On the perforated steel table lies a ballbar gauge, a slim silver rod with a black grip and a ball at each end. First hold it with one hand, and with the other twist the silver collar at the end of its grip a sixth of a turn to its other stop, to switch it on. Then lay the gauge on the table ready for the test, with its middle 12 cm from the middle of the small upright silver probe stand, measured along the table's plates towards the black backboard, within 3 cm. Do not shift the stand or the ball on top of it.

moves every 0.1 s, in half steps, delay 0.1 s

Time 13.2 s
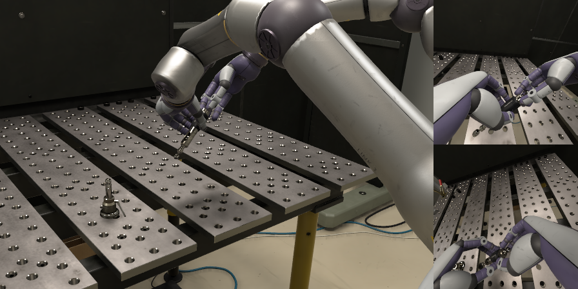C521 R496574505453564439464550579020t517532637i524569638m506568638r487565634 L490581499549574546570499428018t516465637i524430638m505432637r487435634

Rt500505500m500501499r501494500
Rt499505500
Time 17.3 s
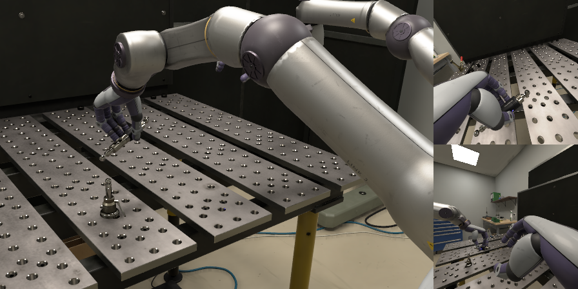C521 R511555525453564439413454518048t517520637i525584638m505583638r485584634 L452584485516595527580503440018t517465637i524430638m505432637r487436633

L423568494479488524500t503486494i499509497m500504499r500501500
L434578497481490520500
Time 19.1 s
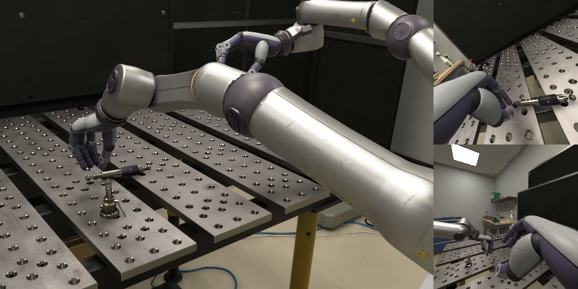C521 R511555525453564439413454518048t517520637i525584638m505583638r485584634 L437602489496599515581512442018t517464637i524431639m506429640r487432634

L546510561507524505500i501492499m500495498r499490500
L541516551508526507500
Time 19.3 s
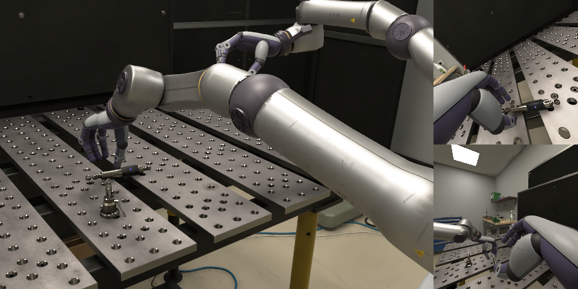C521 R511555525453564439413454518048t517520637i525584638m506583638r485584634 L442602496496598517575514436039t516476637i525422638m506420638r486424634

L525522532508524507500m500499500
L515526519507520505500
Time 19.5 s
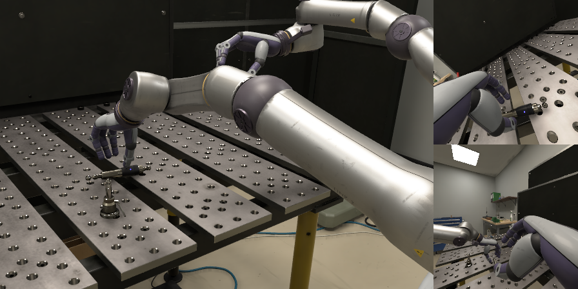C521 R511555525453564439413454518048t517520637i525584638m505583638r485584634 L446604502495598520568518429041t516477637i525420638m506420638r486420634

L504518507r500499500
L504508502502504499500
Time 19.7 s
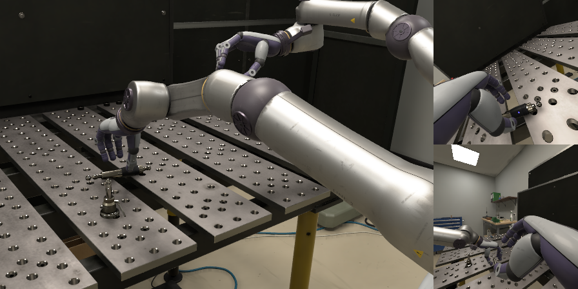C521 R511555525453564439413454518048t517520637i525584638m506583638r485584634 L447607503494597523563521425042t516478637i525419638m506419638r486419634

hold
L500500500500500500500
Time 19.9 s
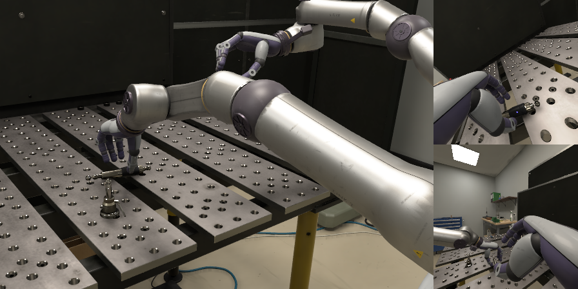C521 R511555525453564439413454518048t517520637i525584638m506583638r485584634 L448607503495597523563521425042t516478637i525419638m505419638r486419634

hold
hold
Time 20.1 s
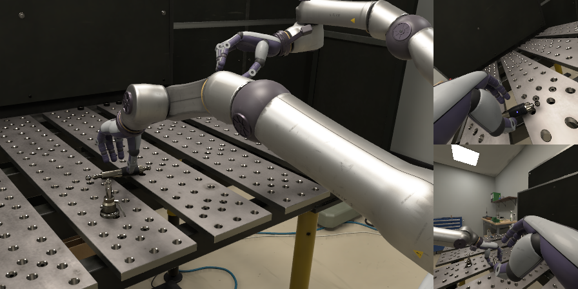C521 R511555525453564439413454518048t517520637i525584638m506583638r485584634 L447607503495597523563521425042t516478637i525419638m506419638r486419634

Li500501500r500503500
L498506501t501494499i500504499m500502499
L499510503t500499500i500501500m500501500r500501500
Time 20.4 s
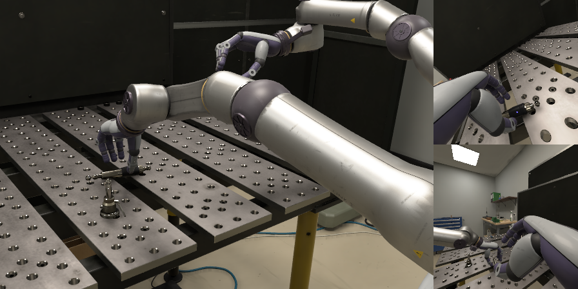C521 R511555525453564439413454518048t517520637i525584638m506583638r485584634 L447607503495597523563521425042t516478637i525420638m505419638r486420634

L499512503t500496500i500503500m500501500r500501500
L499510503t501487498i499508499m500504499
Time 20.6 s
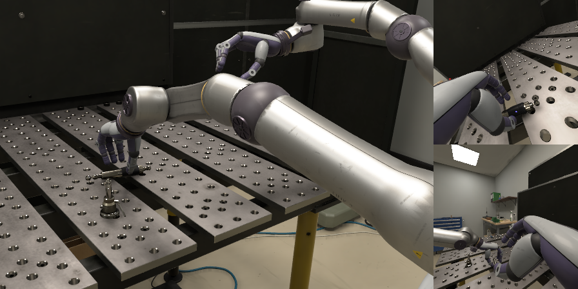C521 R511555525453564439413454518048t517520637i525584638m505583638r485584634 L447609504495597523563521425038t517475636i525421638m505420638r486421634

L499512503t500501500i500501500m500500501
L499510503t500503500m500501500
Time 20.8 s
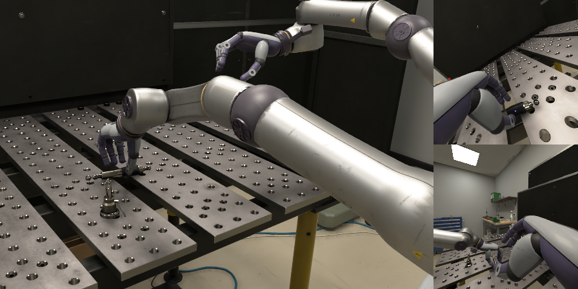C521 R511555525453564439413454518048t517520637i525584638m505583638r485584634 L447610504495597523563521425028t517468636i524426637m506422637r486422634

L499510503t499507501
L499512503m500501500
